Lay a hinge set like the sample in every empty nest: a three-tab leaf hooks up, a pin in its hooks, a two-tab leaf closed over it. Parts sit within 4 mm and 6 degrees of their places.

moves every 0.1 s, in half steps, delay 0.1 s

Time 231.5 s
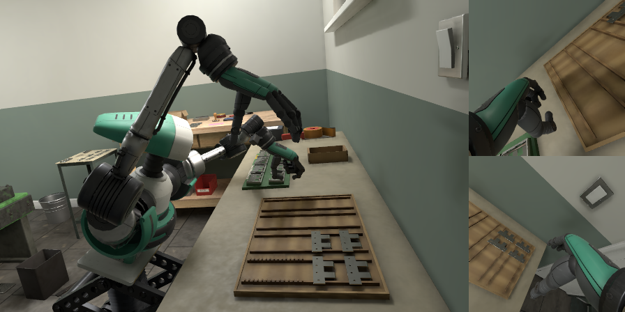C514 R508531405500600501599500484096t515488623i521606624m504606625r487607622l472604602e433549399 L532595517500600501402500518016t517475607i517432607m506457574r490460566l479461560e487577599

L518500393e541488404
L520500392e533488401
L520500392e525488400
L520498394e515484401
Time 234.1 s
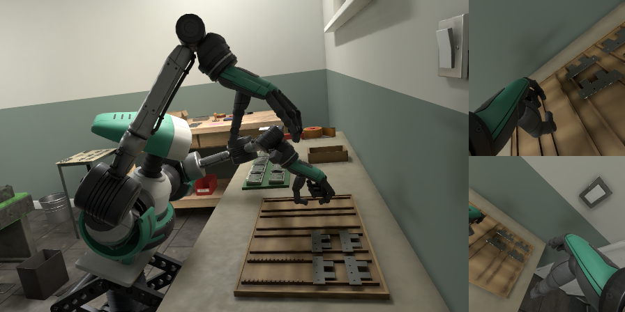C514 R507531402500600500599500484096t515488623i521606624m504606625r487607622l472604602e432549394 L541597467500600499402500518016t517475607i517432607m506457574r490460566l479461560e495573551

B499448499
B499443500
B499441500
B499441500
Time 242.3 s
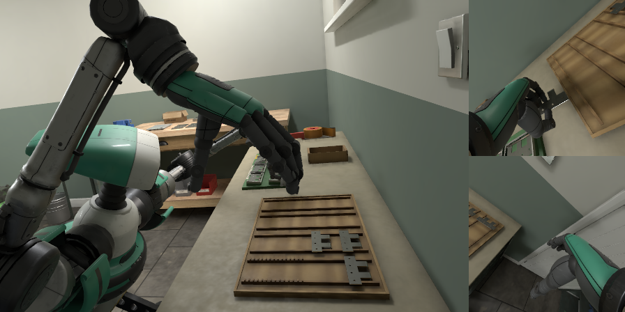C514 R497531345500600501599500484096t515488623i521606624m504606625r487607622l472604602e422549338 L528598534501600502402501519009t518470606i518437608m507455564r490458558l478459552e437586573

L500498607
L501502601502498498500
L499506589
L499510572
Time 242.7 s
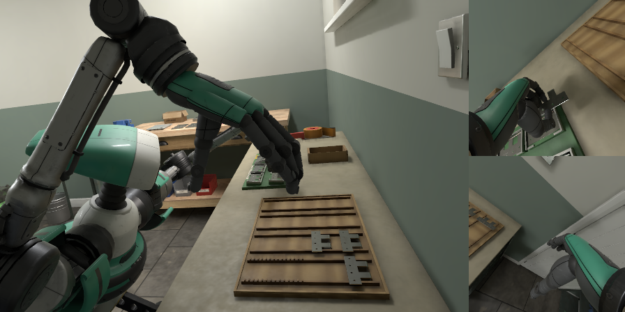C514 R497531345500600501599500484096t515488623i521606624m504606625r487607622l472604602e422549338 L528599558502600502402501519009t518470606i518437608m507455564r490458558l478459552e428586575

L499512556
L501514540
L501510526
L500506514
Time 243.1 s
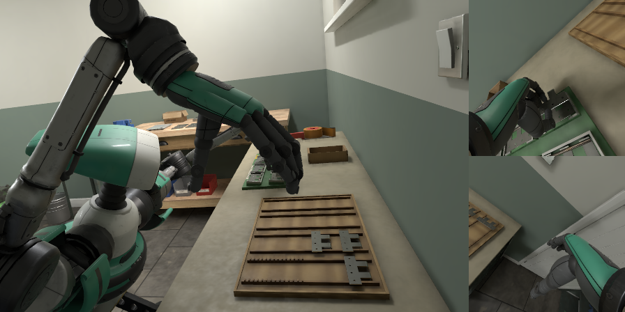C514 R497531345500600501599500484096t515488623i521606624m504606625r487607622l472604602e422549338 L528601567502600502402501519009t518470606i518437608m507455564r490458558l478459552e426586575

hold
L498500502
hold
hold
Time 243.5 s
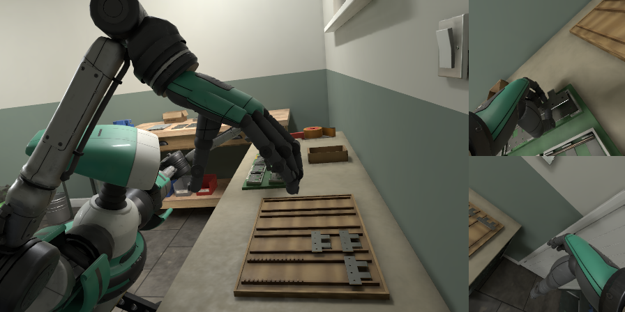C514 R497531345500600501599500484096t515488623i521606624m504606625r487607622l472604602e422549338 L528602568502600502402501518009t518470606i518437608m507455564r490458558l478459552e426586575

hold
L500498498
L501498496
hold
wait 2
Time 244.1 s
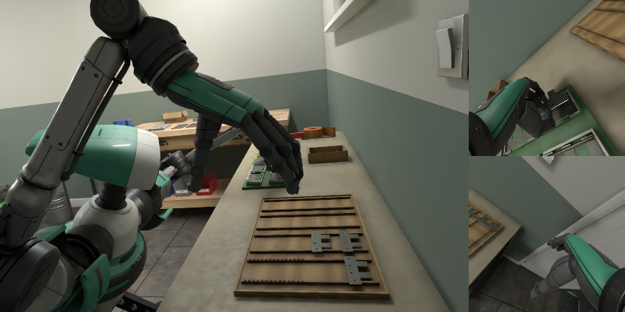C514 R497531345500600501599500484096t515488623i521606624m504606625r487607622l472604602e422549338 L528602568502600502402501519009t518470606i518437608m507455564r490458558l478459552e426586575

L488502502488500498500e487506504
L477506505478500499500e475508505
L475508507480500499500
L481508506486500500500
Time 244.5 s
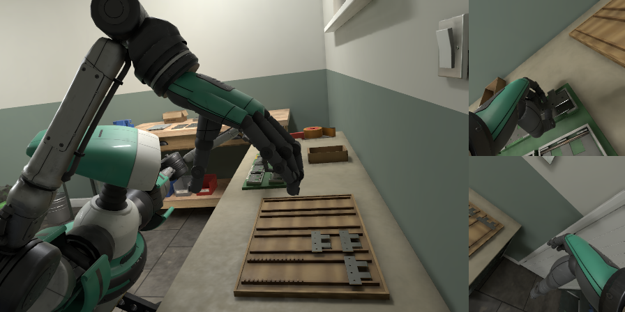C514 R497531345500600501599500484096t515488623i521606624m504606625r487607622l472604602e422549339 L524603568502600492402504518009t518470606i518437608m507455564r490458558l478459552e422587576

L488510502492500501500
L496510501
L498510500
L500508500t500498499i501505497
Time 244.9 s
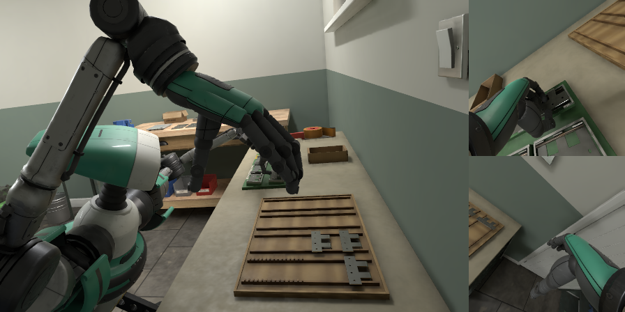C514 R497531345500600501599500484096t515488623i521606624m504606625r487607622l472604602e422549339 L523605568502599488402504518009t518470606i518437608m507455564r490458558l478459552e420587576

hold
hold
L498500500
hold
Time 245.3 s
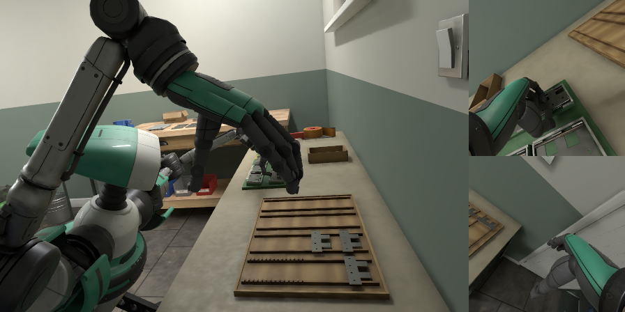C514 R497531345500600501599500484096t515488623i521606624m504606625r487607622l472604602e422549339 L523606568502599488402504518009t518470607i518438607m507455564r490458558l478459552e419587576

Lt500498499i501504498
Lt500499500i500501500
Lt500501500i500499500
Lt500502500i500498500
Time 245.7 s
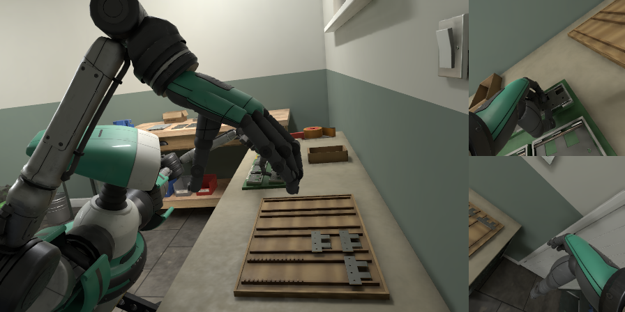C514 R497531345500600501599500484096t515488623i521606624m504606625r487607622l472604602e422549339 L523606568502599488402504518009t518471607i518437608m507455564r490458558l478459552e419587576

Lt500503500i500497500
Lt500503500i500497500
Lt499503500i499496500m500501504r500500502l500500502
Lt499502499m500500506r500500504l500500503
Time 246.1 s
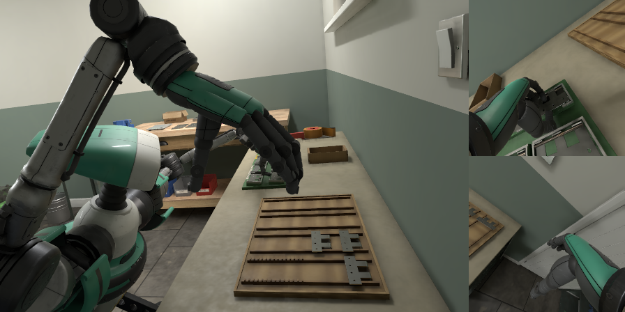C514 R497531345500600501599500484096t515488623i521606624m504606625r487607622l472604602e422549339 L523606568502599488402504518014t518474607i518434608m507456565r490458558l478459553e419587576

Lm500500506r500501503l500501503
Li500499500m500500506r500500502
Lr500500502l500500502
L496502501r500500502l500500502
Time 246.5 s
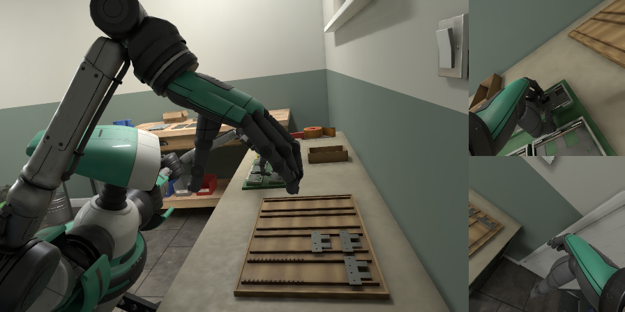C514 R497531345500600501599500484096t515488623i521606624m504606625r487607622l472604602e422549339 L523606568502599488402504518016t517475606i517432608m507456572r490459561l478460556e419587576

L494504501m500500501r500500502
L492504501m500500501r500500502l501500502
L492500501r500500502
L494498501
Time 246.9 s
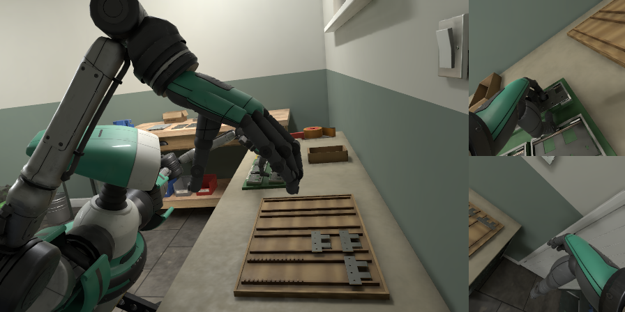C514 R497531345500600501599500484096t515488623i521606624m504606625r487607622l472604602e422549339 L522607568502599488402504518016t517475606i517432608m507456574r490459564l478460558e418587576

L498494502r500501501l500501501
L500490500r500501501
L500484500
L499474496
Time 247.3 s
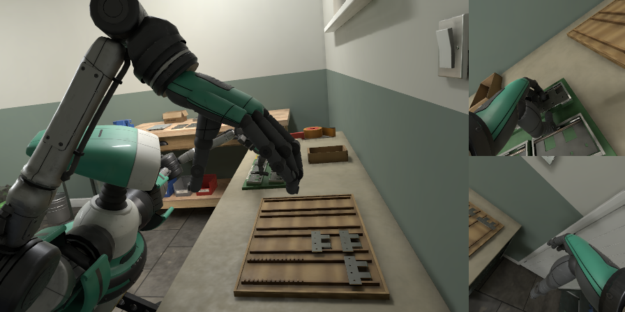C514 R497531345500600501599500484096t515488623i521606624m504606625r487607622l472604602e422549339 L521605568502599488402504518016t517475606i517431608m507456574r490460566l478461559e418587576

L500464488l501500500
L502464466
L506470440502500500500
L507482414
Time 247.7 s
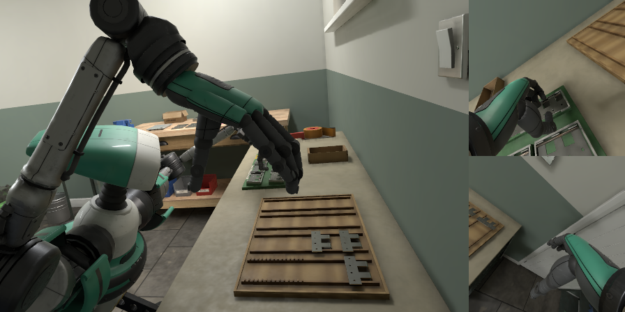C514 R497531345500600501599500484096t515488623i521606624m504606625r487607622l472604602e422549339 L522598562502599489402504518016t517475606i517431608m507456574r490460566l479461559e421586576

L509490396
L510496388502500500500
L510498388
L508500388502500500500
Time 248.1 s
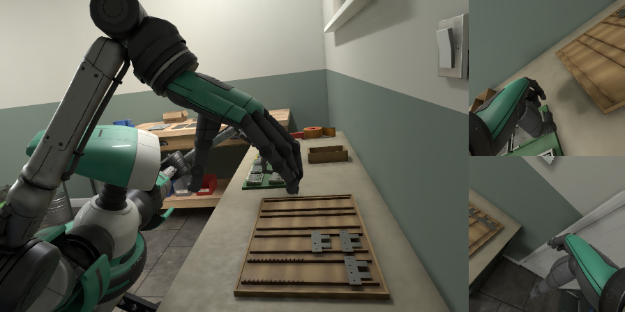C514 R497531345500600501599500484096t515488623i521606624m504606625r487607622l472604602e422549339 L524597542502600490402504518016t517475606i517431608m507456574r490460566l479461559e426586575

L508500388
L508500388502500500500e565498480
L510500388502500500500e570492477
L510498388502502500500e573490467
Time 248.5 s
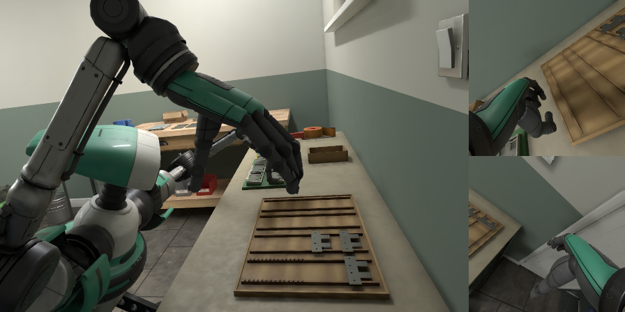C514 R497531345500600501599500484096t515488623i521606624m504606625r487607622l472604602e422549339 L527597518502600492402503518016t517475606i517431608m507456574r490460566l479461559e437586573

L508500390502502500500e576492461
L508500390502500500500e576494455
L510500390504500501500e577490448
L510498388
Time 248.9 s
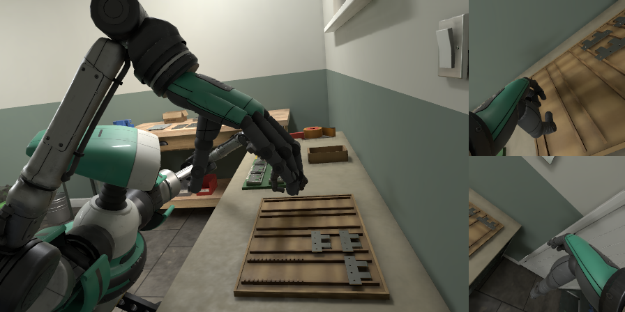C514 R497532345500600501599500484096t515488623i521606624m504606625r487607622l472604602e422549339 L529597492501600494402502518016t517475606i517431608m507456574r490460566l479461559e458584562

L510498388502500500500
L510500390502500500500
L510500390504500501500
L510500388e555480416
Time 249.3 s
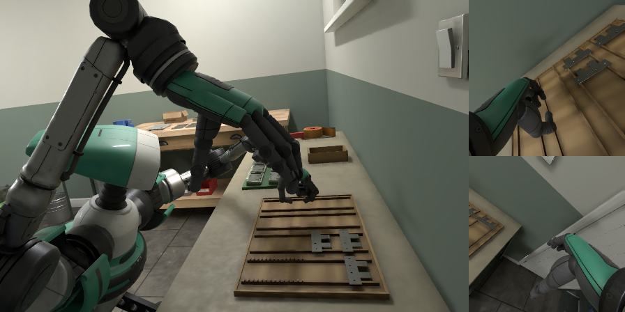C514 R497531345500600501599500484096t515488623i521606624m504606625r487607622l472604602e422549339 L532597468500600497402501518016t517475606i517431608m507456574r490460566l479461559e473581546

L510502390502500498500
L509508402502500498500
L505518418
L504524438500500500500
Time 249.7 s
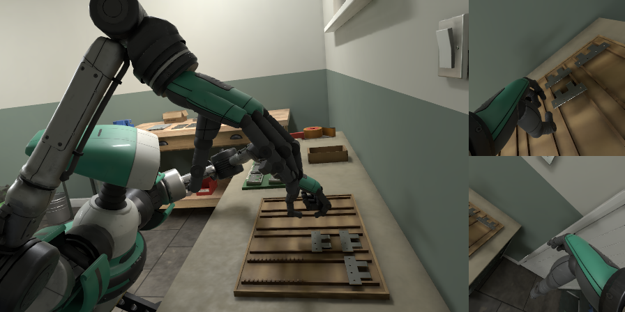C514 R497531345500600501599500484096t515488623i521606624m504606625r487607622l472604602e422549338 L534599447500600499402500518016t517475606i517431608m507456574r490460566l479461559e482579529

L504524454
L502520470502500500500
L502514482
L501508492
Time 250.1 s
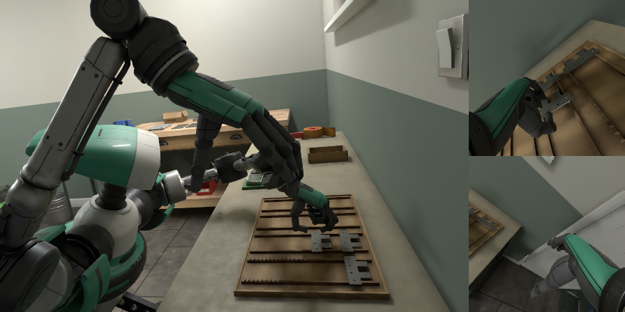C514 R497531345500600501599500484096t515488623i521606624m504606625r487607622l472604602e422549338 L535603440500600500402500518016t517475606i517431608m507456574r490460566l479461559e484579523

hold
hold
L498498502
L498500502
L502510500e500500502
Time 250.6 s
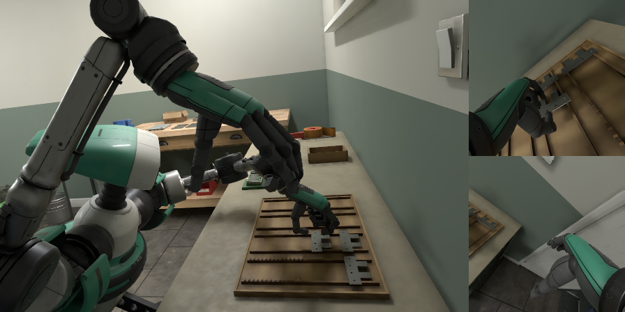C514 R497531345500600501599500484096t515488623i521606624m504606625r487607622l472604602e422549338 L535604440500600500402500518016t517475606i517431608m507456574r490460566l479461559e484580522

L504520501e499502504
L502522500
L500518500
L500510500
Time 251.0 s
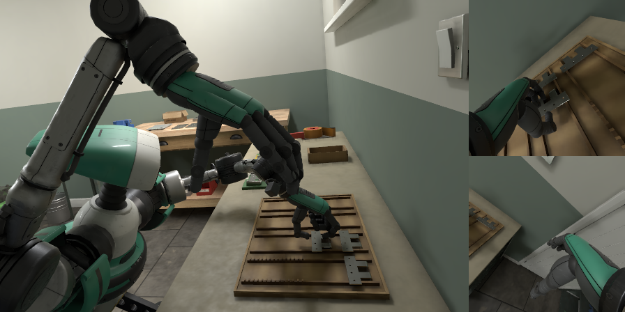C514 R497531345500600501599500484096t515488623i521606624m504606625r487607622l472604602e422549339 L536608440500600500402500518016t517475606i517431608m507456574r490460566l479461559e484581523

L500506500
hold
hold
hold
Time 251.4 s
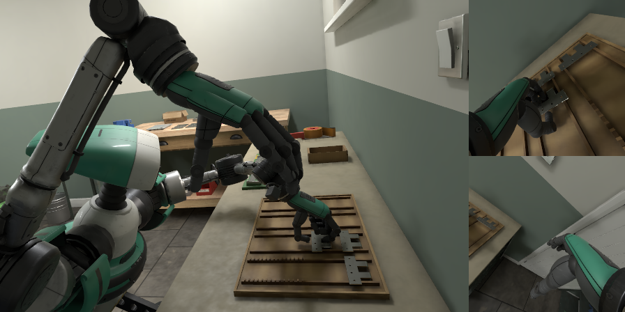C514 R497531345500600501599500484096t515488623i521606624m504606625r487607622l472604602e422549339 L536609440500600500402500518016t517475606i517431608m507456574r490460566l479461559e484581523

Lt501495500i501505500
hold
Li500505500
Lt500498500i500505500
Lt500503500i500501500
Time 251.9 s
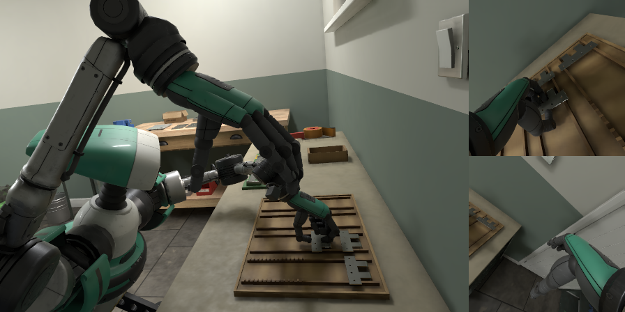C514 R497531345500600501599500484096t515488623i521606624m504606625r487607622l472604602e422549339 L536609440500600500402500518009t517471607i518437608m507456574r490460566l479461559e484581523

Lt500500499i501502499m500500499r500500499l500500499
Lt500498498i501502498m500500497r500500497l500500497
Lt500496499i500504499
L498496500i500504499m500500497r500500497
L498490500m500500497r500500497l501499498
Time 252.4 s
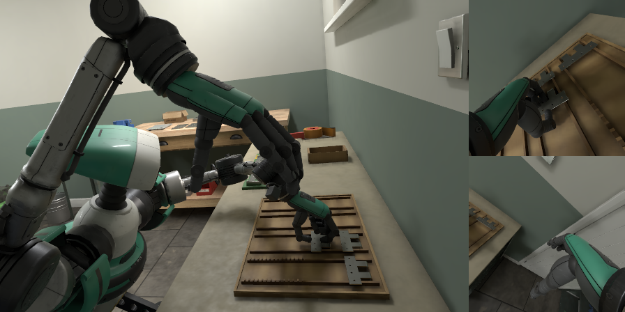C514 R497531345500600501599500484096t515488623i521606624m504606625r487607622l472604602e422549339 L536609440500600500402500518009t517471606i518437607m507456571r490460563l479461557e484581523

L500480502m500500497l501499498
L499468504m500500497r500500497l501499498
L496460518m500500497r500499497l500500498
L491458537
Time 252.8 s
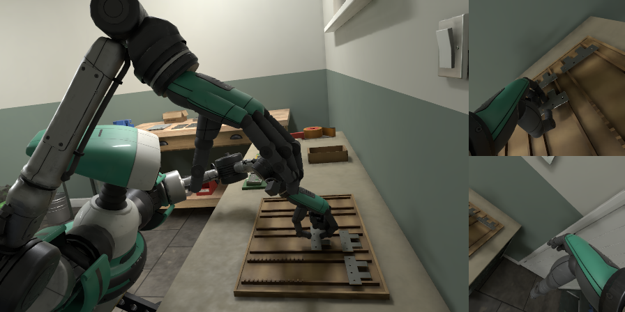C514 R497531345500600501599500484096t515488623i521606624m504606625r487607622l472604602e422549339 L536604440500600500402500518009t518470607i518437608m507456568r490460560l479460554e484579523

L486464563m500500497l500499498
L480476588498500500500e470498577
L479488602m500499499r500499499e458502591
L478496606498500500500
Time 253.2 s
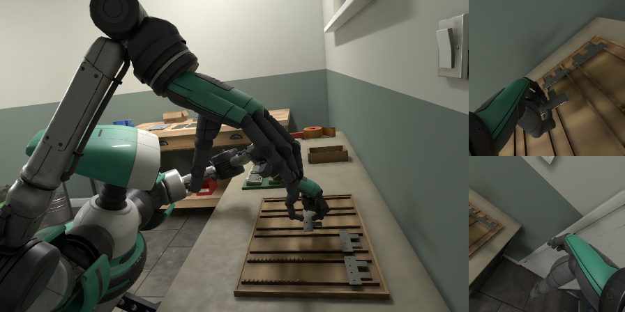C514 R497532345500600501599500484096t515488623i521606624m504606625r487607622l472604602e422549339 L532598455500600499402501518009t518470607i518437608m507456565r490459558l479459552e477579538

L476498606
L476500604
L478498604498500500500
L478498604
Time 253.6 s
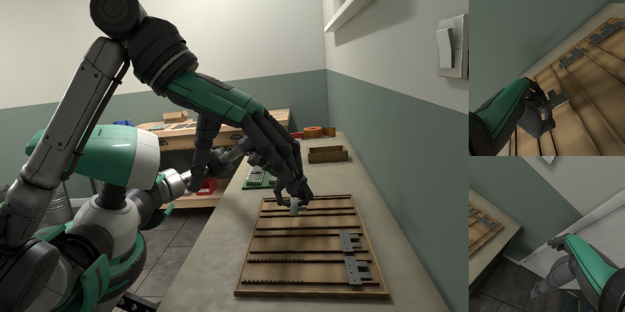C514 R497531345500600501599500484096t515488623i521606624m504606625r487607622l472604602e422549338 L527598477501600498402501518009t518470607i518437608m507455565r490458557l479459552e464582556

L476498606498500502500
L476498604498500502500
L478500604498500500500
L478498604498500500500
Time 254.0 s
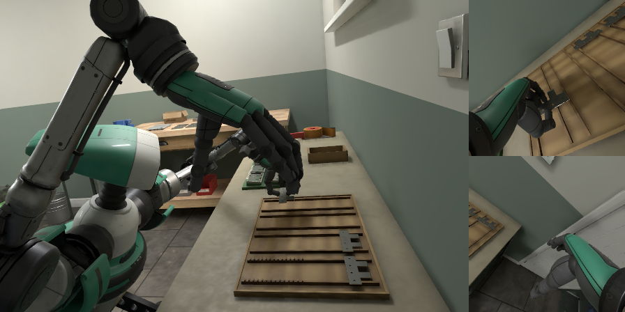C514 R497531345500600501599500484096t515488623i521606624m504606625r487607622l472604602e422549338 L523598497501600496402502518009t518470607i518437608m507455565r490458557l479459552e451585566

L478498604498500500500
L478498604498500500500
L478500606498500500500
L478498606496500499500e421504516
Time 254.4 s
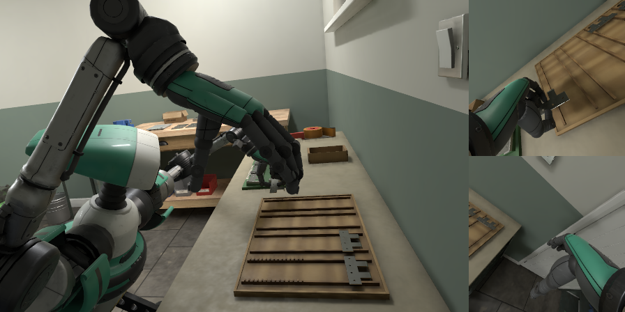C514 R497531345500600501599500484096t515488623i521606624m504606625r487607622l472604602e422549338 L518598519502600494402503518009t518470607i518437608m507455565r490458557l479459552e432585574

L478498604e434510510
L478498604
L478498604498500500500
L478498606
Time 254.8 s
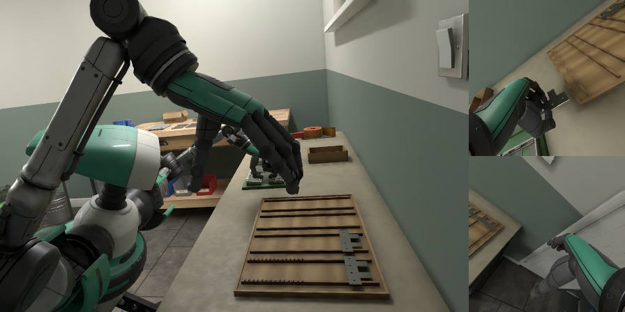C514 R497531345500600501599500484096t515488623i521606624m504606625r487607622l472604602e422549338 L512598544502600492402504519009t518470607i518437608m507455565r490458557l479459552e414587576

L479502598498500500500
L483506586
L485510573498500500500
L487514557
